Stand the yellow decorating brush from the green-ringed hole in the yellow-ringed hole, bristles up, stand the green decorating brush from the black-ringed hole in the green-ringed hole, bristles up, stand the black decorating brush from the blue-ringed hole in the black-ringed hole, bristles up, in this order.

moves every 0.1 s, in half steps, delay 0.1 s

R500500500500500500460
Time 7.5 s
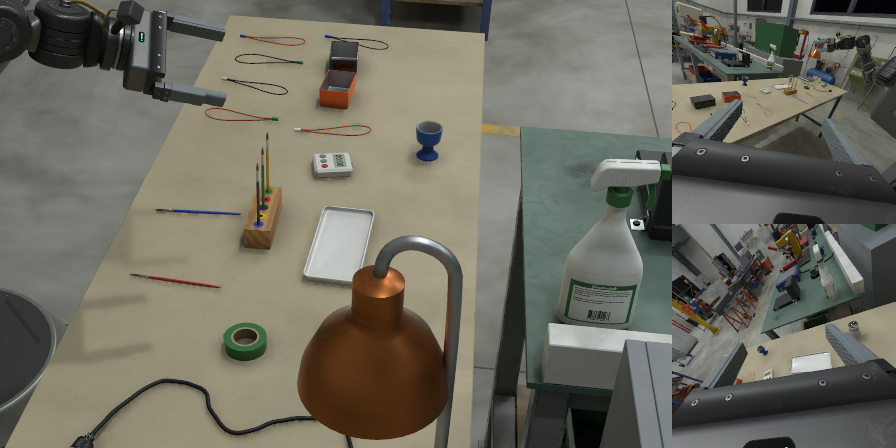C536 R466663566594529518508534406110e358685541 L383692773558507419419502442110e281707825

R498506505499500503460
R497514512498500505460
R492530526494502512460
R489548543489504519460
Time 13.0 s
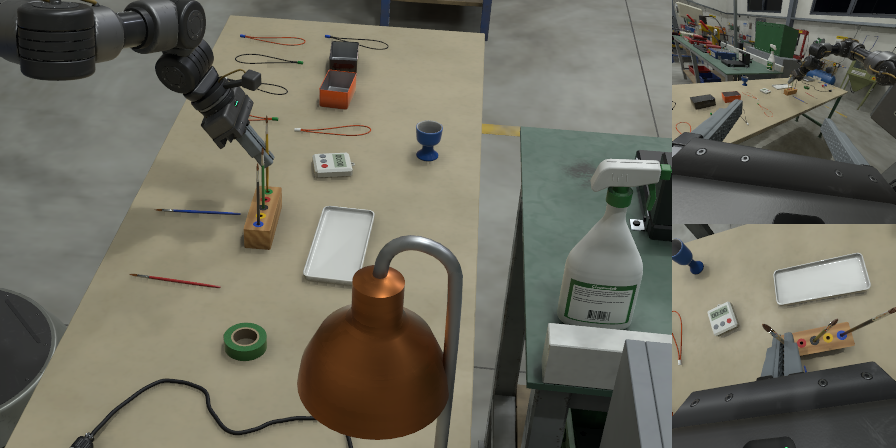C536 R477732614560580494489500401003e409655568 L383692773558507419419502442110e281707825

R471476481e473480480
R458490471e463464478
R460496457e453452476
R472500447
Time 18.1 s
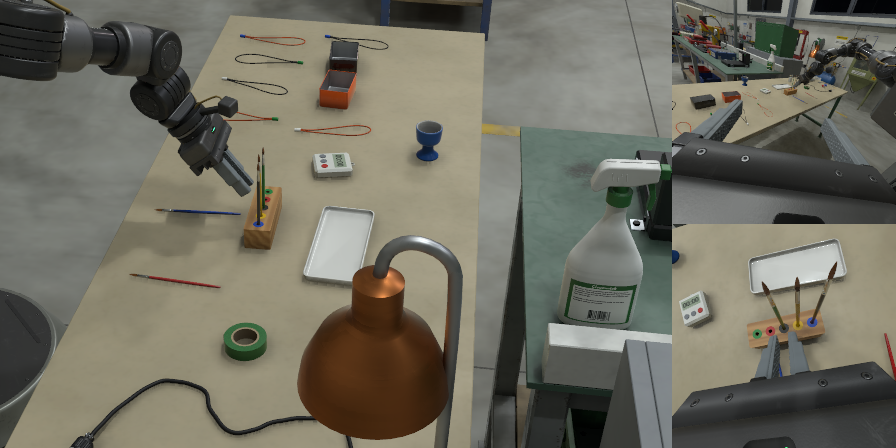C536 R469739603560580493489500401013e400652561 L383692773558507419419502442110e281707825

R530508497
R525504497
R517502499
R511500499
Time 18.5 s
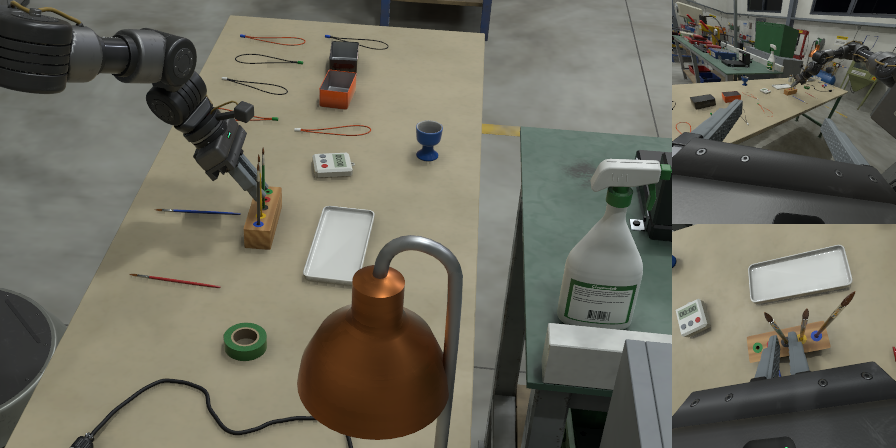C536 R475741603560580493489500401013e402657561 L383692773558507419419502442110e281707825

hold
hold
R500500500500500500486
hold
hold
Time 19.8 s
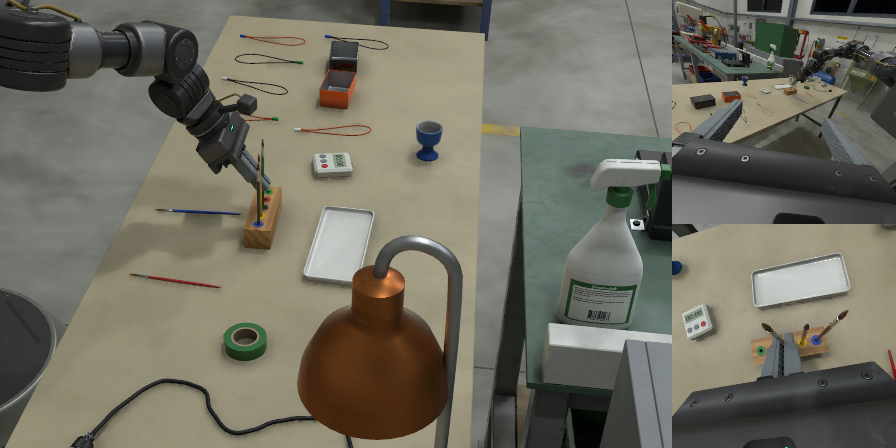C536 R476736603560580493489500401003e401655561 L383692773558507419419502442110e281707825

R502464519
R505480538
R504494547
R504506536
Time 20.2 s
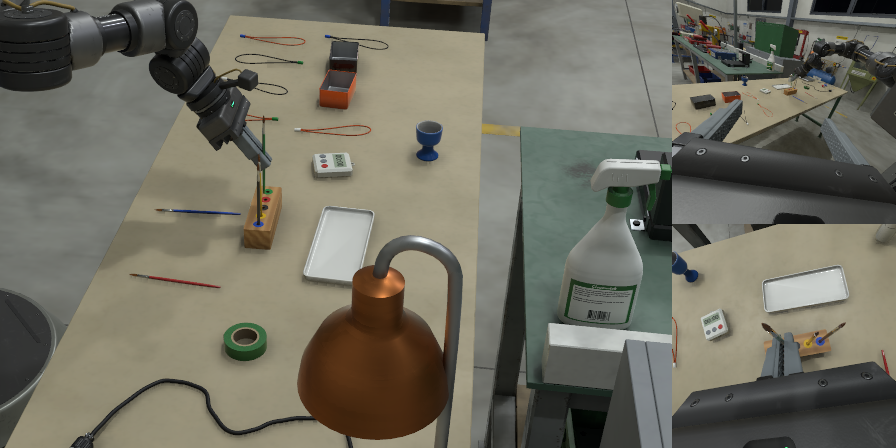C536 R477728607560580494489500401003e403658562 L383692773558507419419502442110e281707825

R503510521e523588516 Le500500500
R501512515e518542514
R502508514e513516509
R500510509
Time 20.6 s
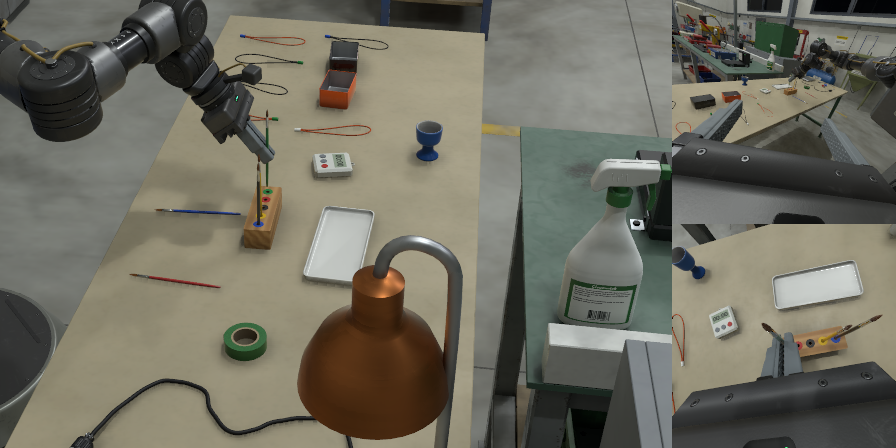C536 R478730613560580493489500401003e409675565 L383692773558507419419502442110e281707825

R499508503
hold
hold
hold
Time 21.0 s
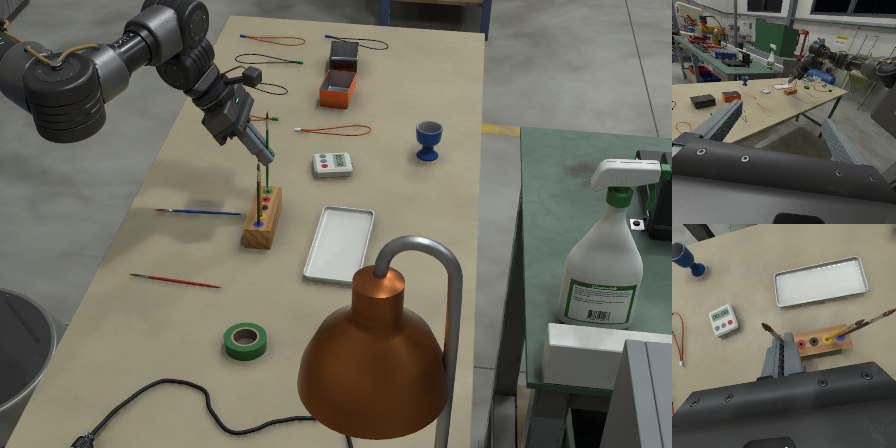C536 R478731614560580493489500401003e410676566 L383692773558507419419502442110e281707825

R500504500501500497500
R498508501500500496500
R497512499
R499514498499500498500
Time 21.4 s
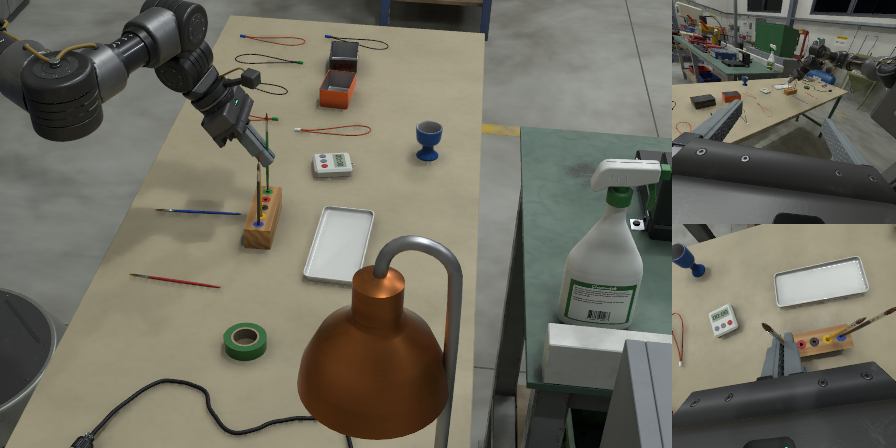C536 R477732615561579493489500401003e409675565 L383692773558507419419502442110e281707825

R500520500
R500526500
R500526500
R500522500
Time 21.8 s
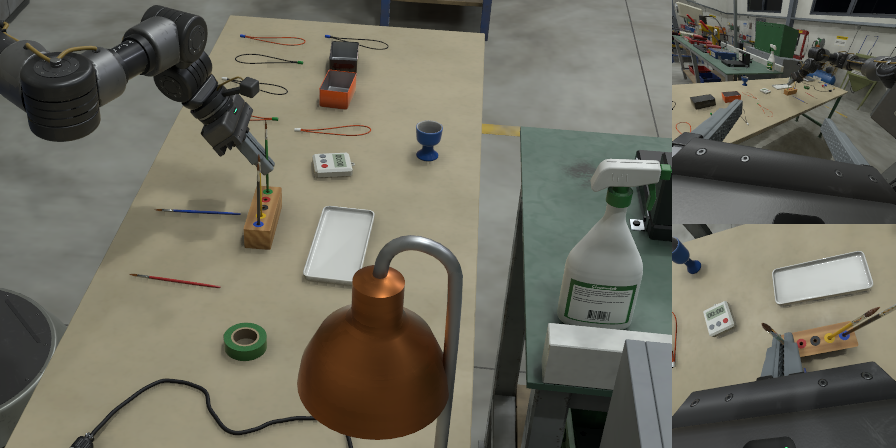C536 R477737614562578493489500401003e409675565 L383692773558507419419502442110e281707825

R500516500
R498510501
hold
hold
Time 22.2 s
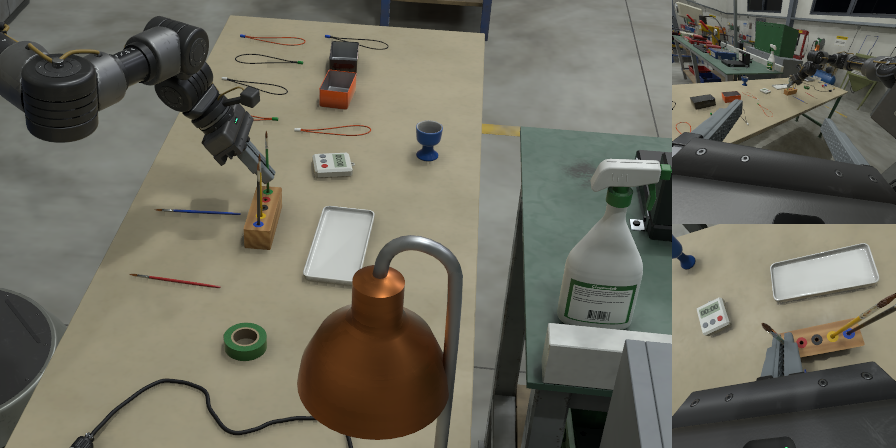C536 R477740614562578493489500401003e408676565 L383692773558507419419502442110e281707825

R500500500
hold
R500500500500500500510
hold
hold
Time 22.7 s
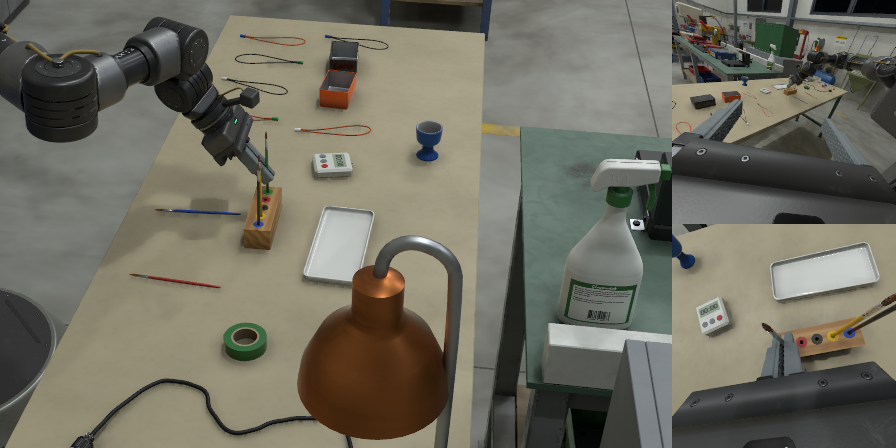C536 R477741614562578493489500401003e408676565 L383692773558507419419502442110e281707825

hold
hold
R489498501
R477496502
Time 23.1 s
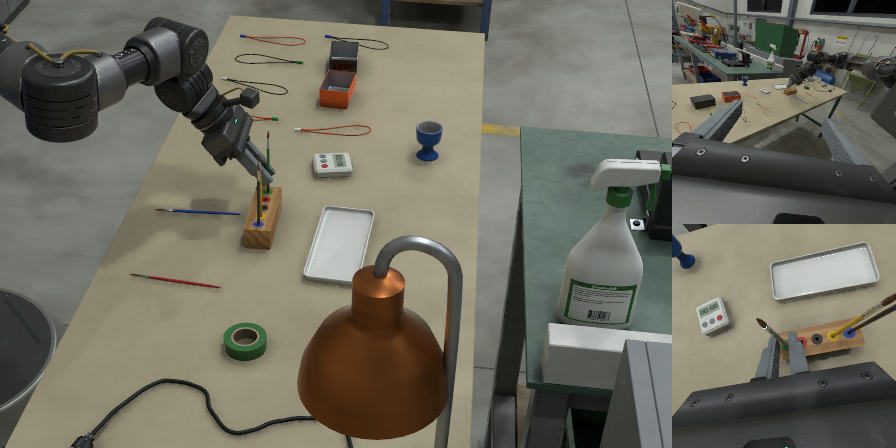C536 R477741614562578493489500401013e408676565 L383692773558507419419502442110e281707825

R461494503
R451492499
R455492484501500502500
R466494465e467428478
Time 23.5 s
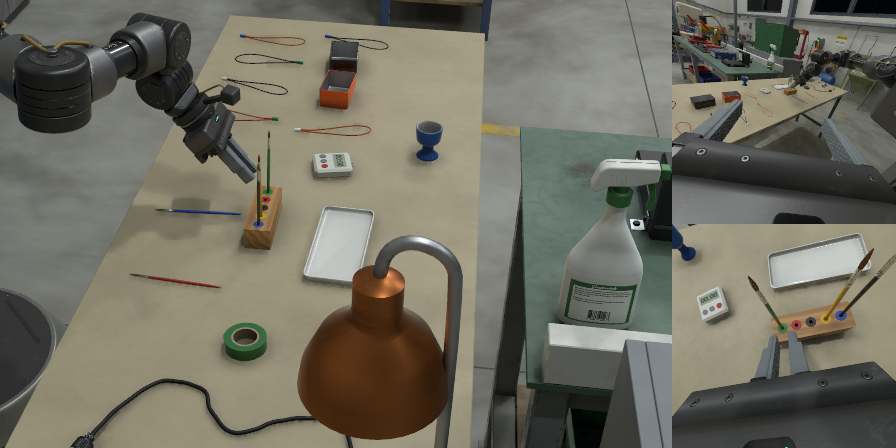C536 R468739614562578493489500401013e407672563 L383692773558507419419502442110e281707825

R478494444
R487494431501498502500
R493494430
R494494436501500502500
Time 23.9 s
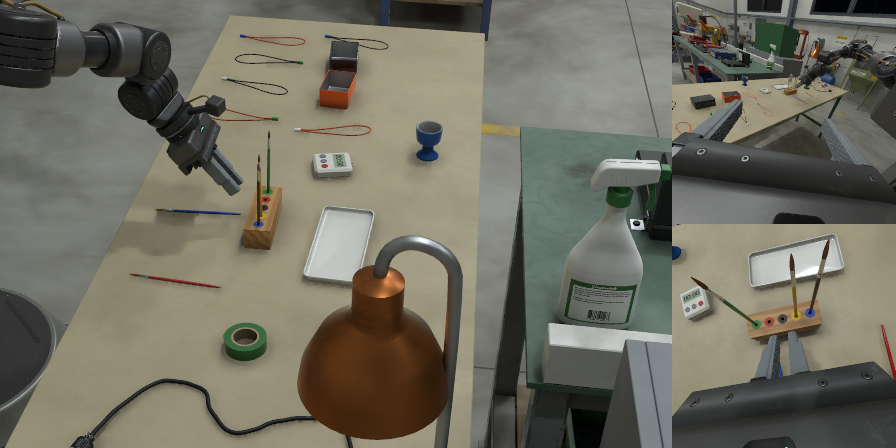C536 R464738602561579493489500401013e398654559 L383692773558507419419502442110e281707825

R501496451
R510498464
R512502479
R511502490
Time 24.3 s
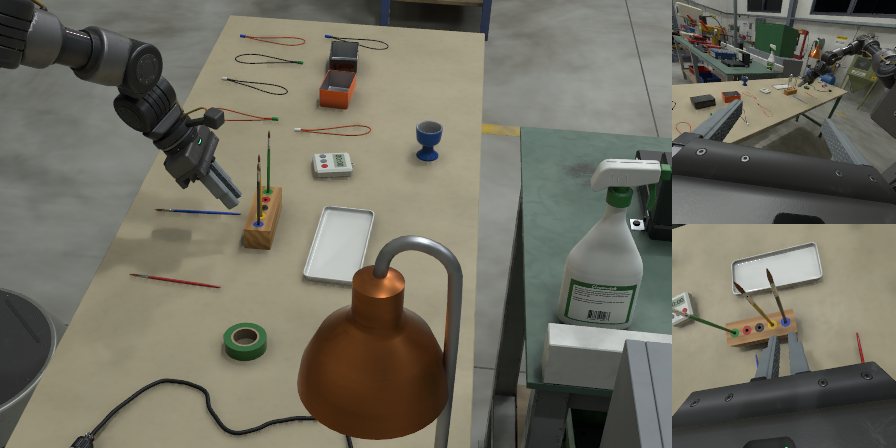C536 R465738592560580494489500401013e391645557 L383692773558507419419502442110e281707825

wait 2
R500500500
hold
R502500499
R506502499
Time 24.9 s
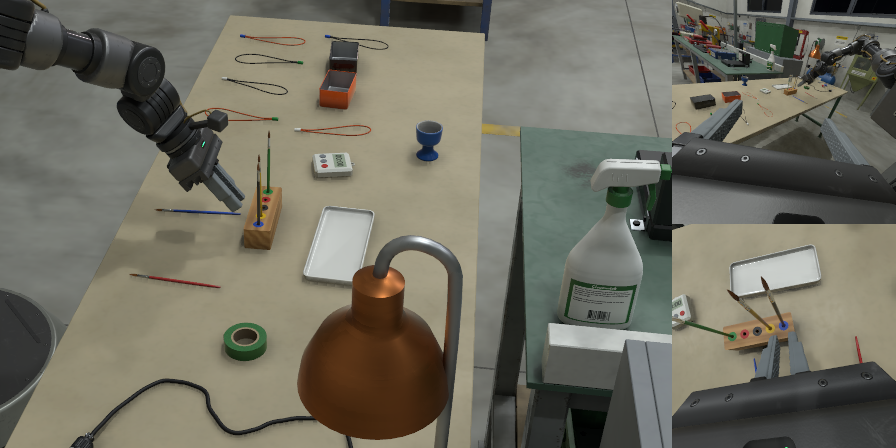C536 R466738591560580494489500401013e391645557 L383692773558507419419502442110e281707825

R513506498
R521510499
R530510497
R530508497
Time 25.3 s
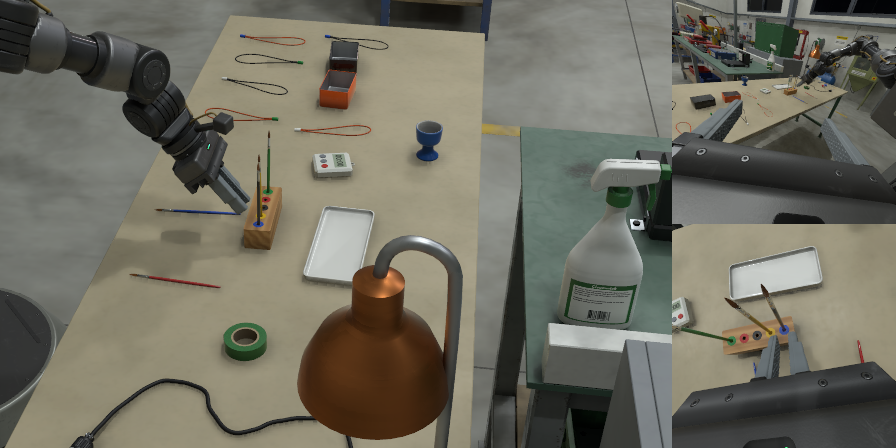C536 R469739591560579494489500401013e393648557 L383692773558507419419502442110e281707825

R525504497
R517500499500500500500
R509500500
R504500500
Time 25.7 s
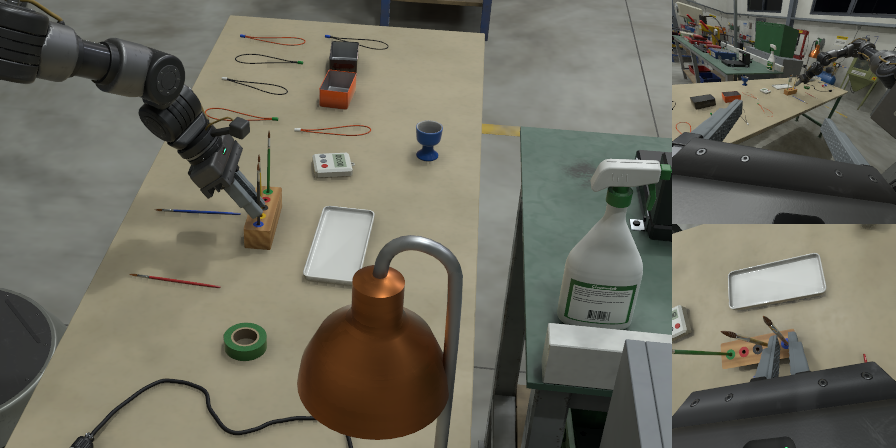C536 R474740591560580494489500401013e395651557 L383692773558507419419502442110e281707825

hold
hold
R500500500500500500486
hold
hold
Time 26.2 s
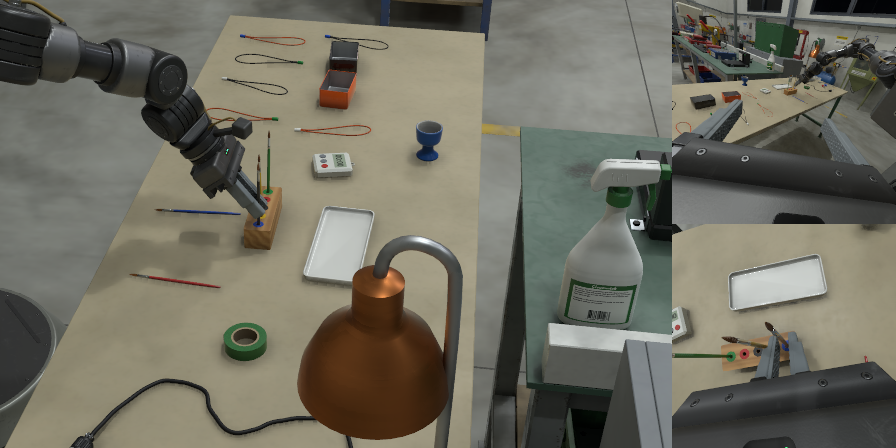C536 R475741591560580494489500401013e395651557 L383692773558507419419502442110e281707825

hold
hold
hold
hold
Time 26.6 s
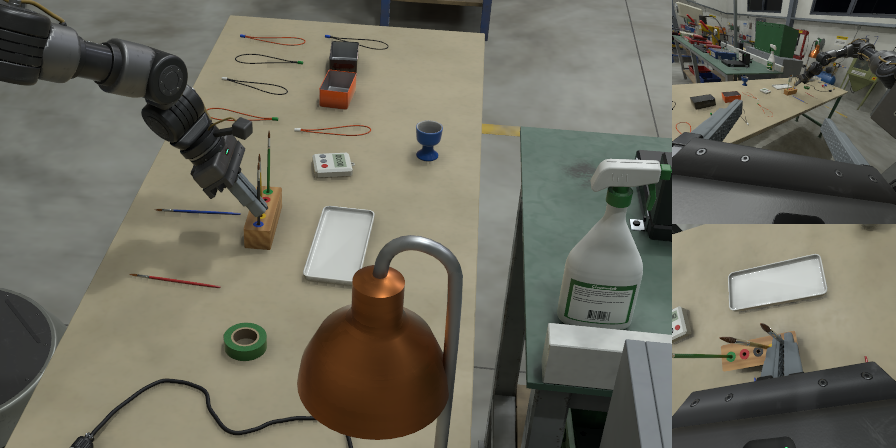C536 R475741591560580494489500401004e395652558 L383692773558507419419502442110e281707825

hold
R500488500
R500476500
R497462499
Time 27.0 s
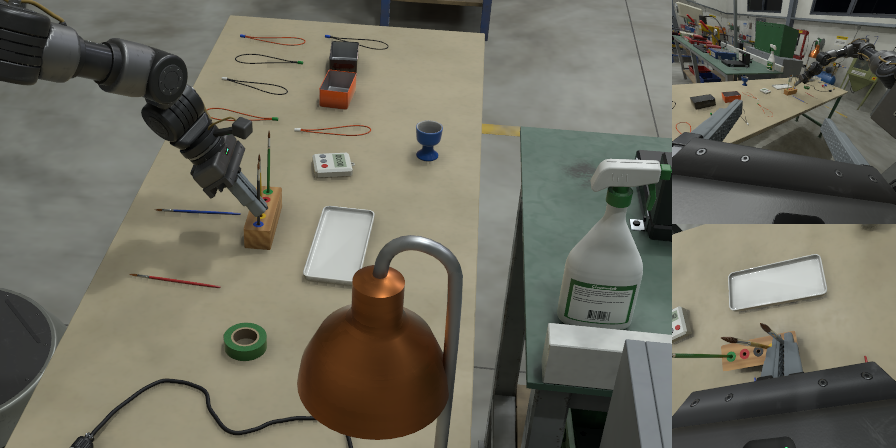C536 R475740591560580494489500401003e395651557 L383692773558507419419502442110e281707825

R497454499
R492456502
R481462502
R468476507
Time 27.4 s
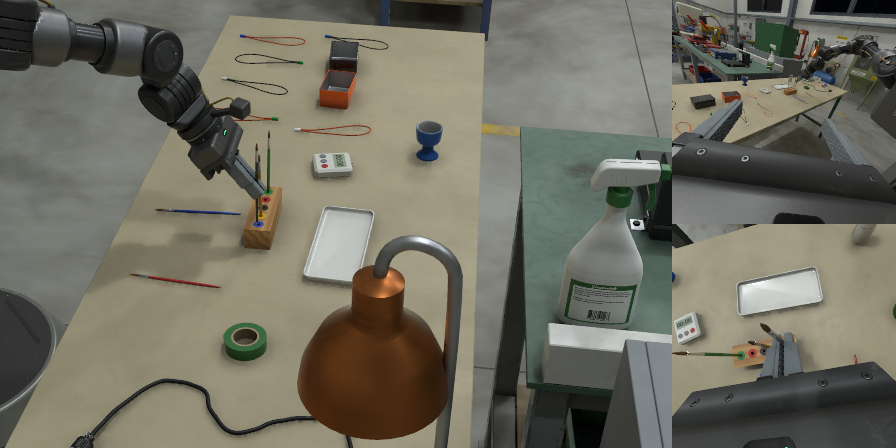C536 R474731590560580494489500401003e392646557 L383692773558507419419502442110e281707825

R459488513
R470496525
R486500540
R501502548
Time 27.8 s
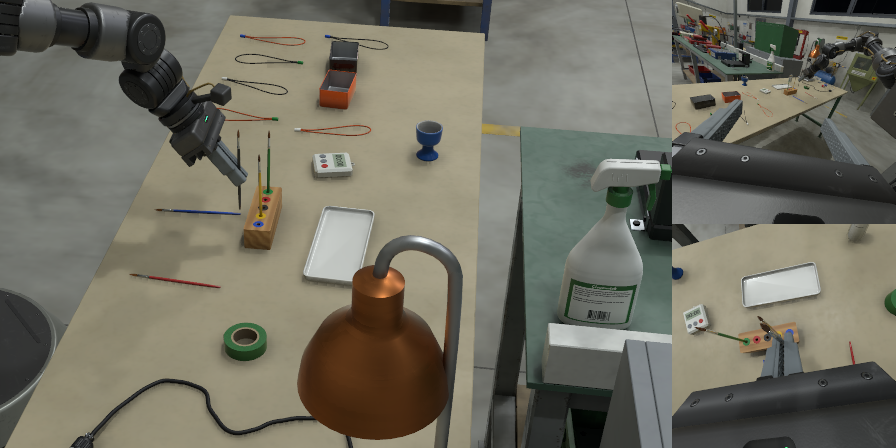C536 R467727594560579494489500401003e389642557 L383692773558507419419502442110e281707825

R514502544
R529502528
R539504512
R537510503
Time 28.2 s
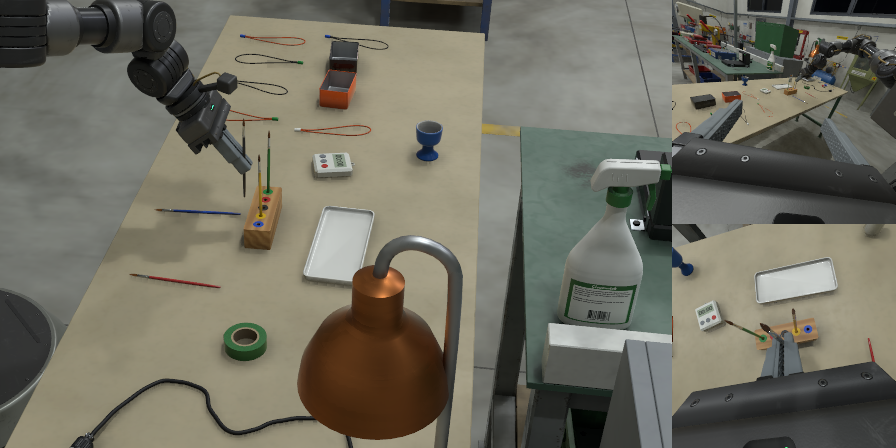C536 R470728602560580494489500401003e397648559 L383692773558507419419502442110e281707825

R529516500
R517516499
R506512499
hold
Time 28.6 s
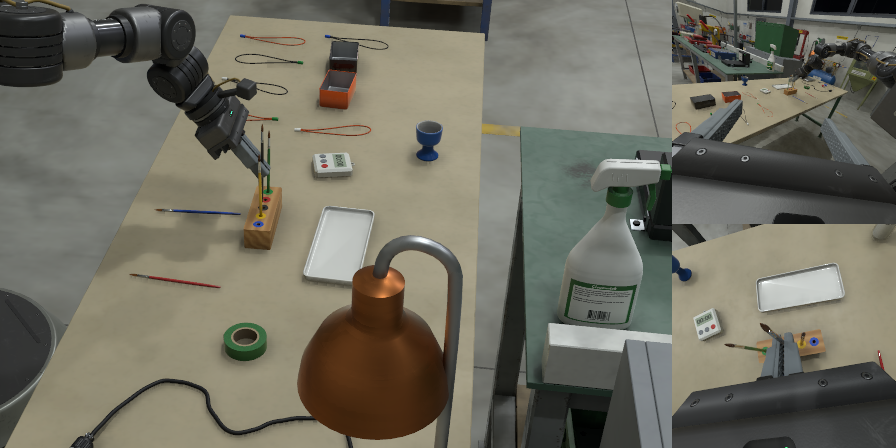C536 R476731602560580494489500401003e400654560 L383692773558507419419502442110e281707825

hold
hold
hold
R498504501499500498500
R497508499500500496500
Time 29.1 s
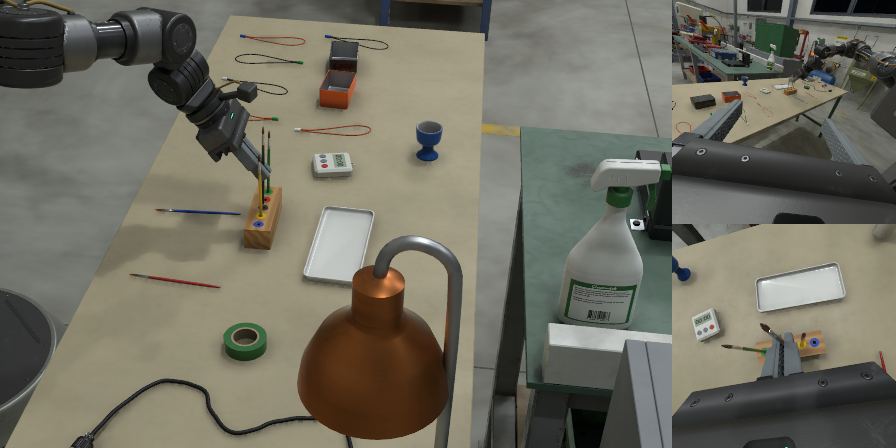C536 R477731602560580494489500401003e400655560 L383692773558507419419502442110e281707825

R497512499
R498514501
R500520500
R500526500
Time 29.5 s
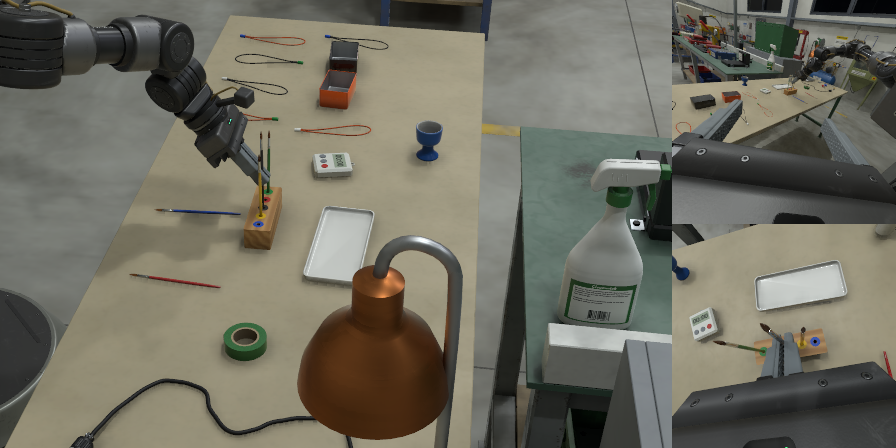C536 R476734602562579494489500401003e400655560 L383692773558507419419502442110e281707825

R500526500
R500524500
R500516500
R498508501
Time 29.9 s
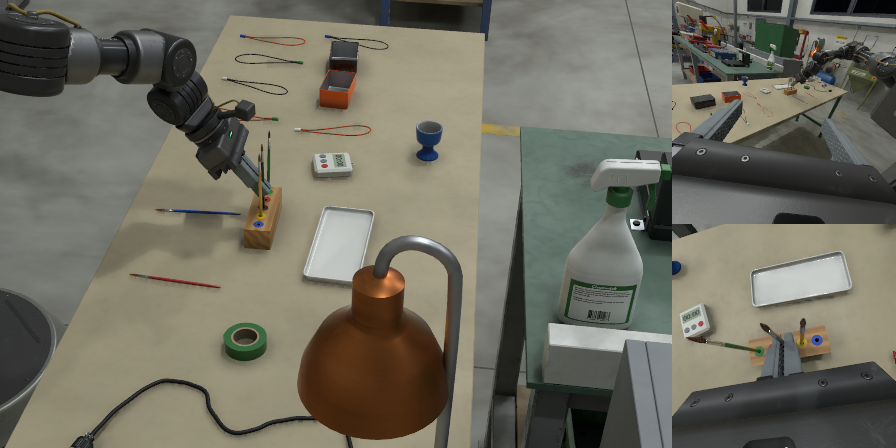C536 R476740602561579494489500401003e401657560 L383692773558507419419502442110e281707825

hold
R500502500
hold
R500500500
R500500500500500500510
hold
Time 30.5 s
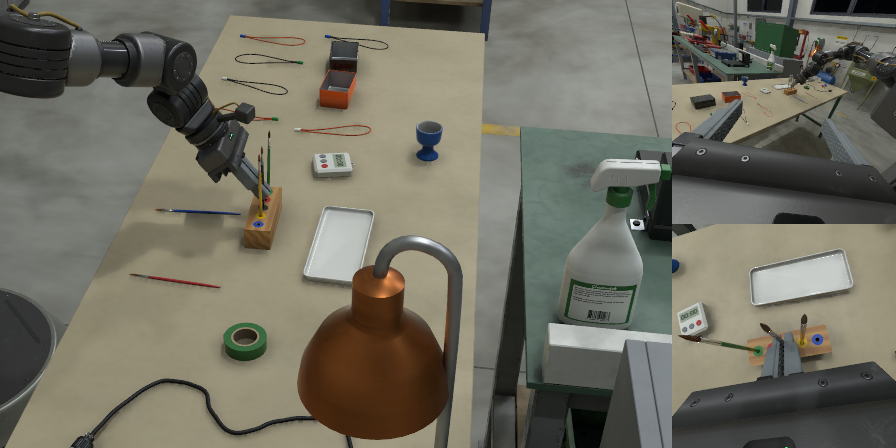C536 R476741602562579494489500401003e402658560 L383692773558507419419502442110e281707825

hold
hold
R497498499
R489498501
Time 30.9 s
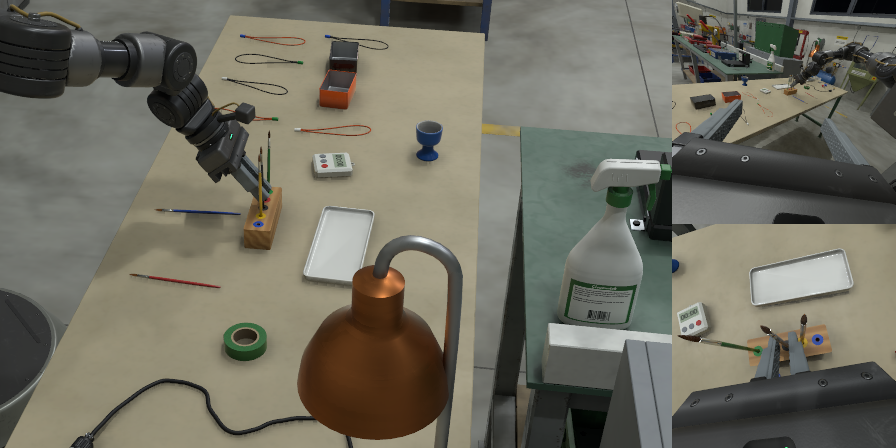C536 R476741602562579494489500401013e402658560 L383692773558507419419502442110e281707825

R477496502
R458490505
R441480506500500500540
R437456508500500500540
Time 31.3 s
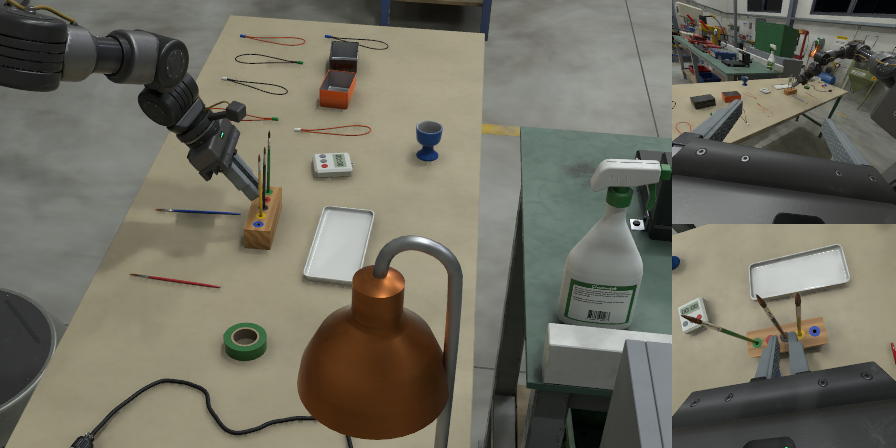C536 R471740603562579494489500401013e400654560 L383692773558507419419502442110e281707825

R441434506500500500540
R450420506498500501540e466440498
R456418505498500501527e463438502
R464430504
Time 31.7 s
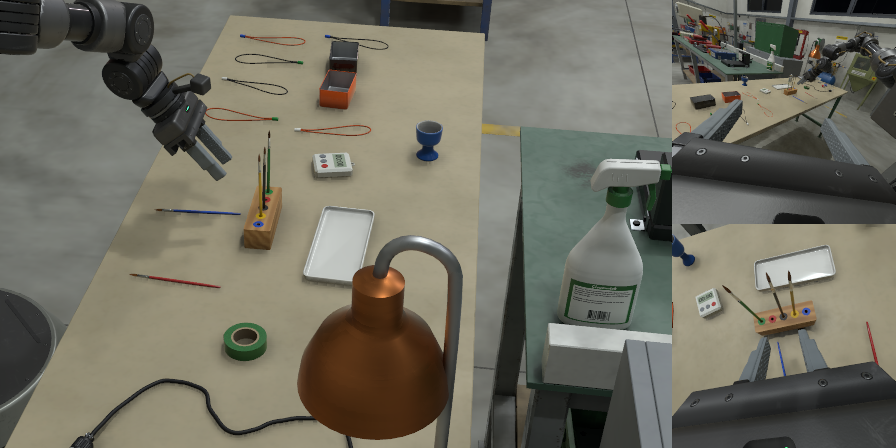C536 R458727604562578493489500401047e393642559 L383692773558507419419502442110e281707825

R470442503
R481462502
R489476501
hold
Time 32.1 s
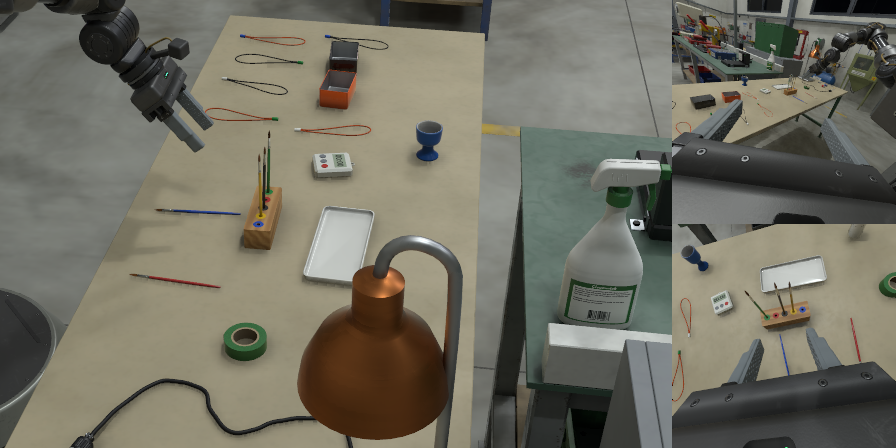C536 R452714605562578493489500401060e386631561 L383692773558507419419502442110e281707825

R500496500
hold
hold
hold
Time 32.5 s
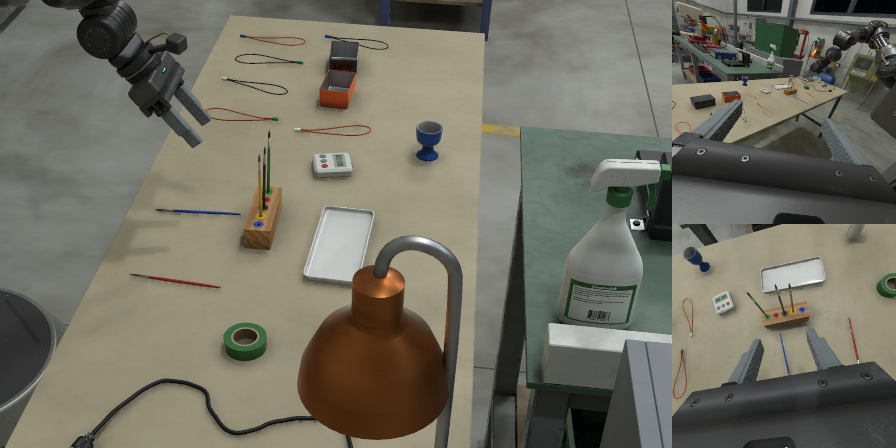C536 R451713605562578493489500401060e385629561 L383692773558507419419502442110e281707825

hold
hold
hold
hold
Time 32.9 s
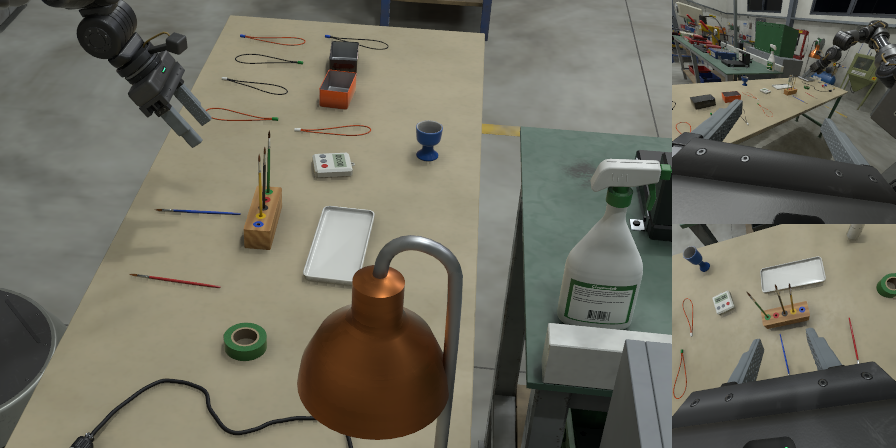C536 R451713605562578493489500401060e385630561 L383692773558507419419502442110e281707825

hold
hold
hold
hold
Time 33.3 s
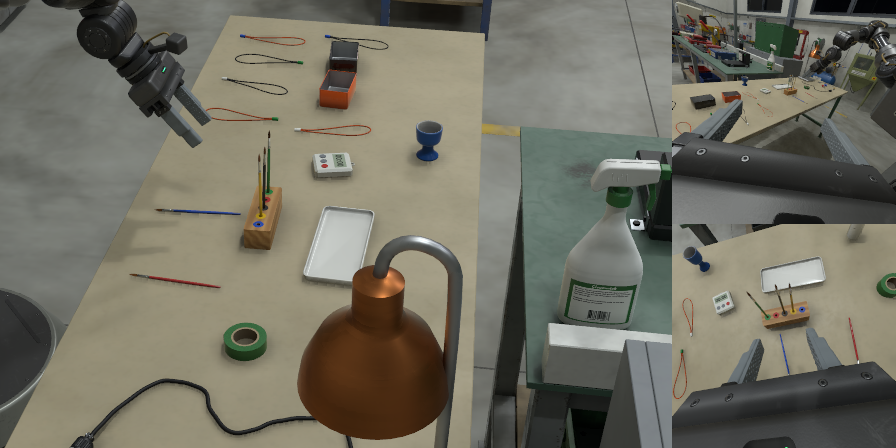C536 R451713605562578493489500401060e386630561 L383692773558507419419502442110e281707825

done
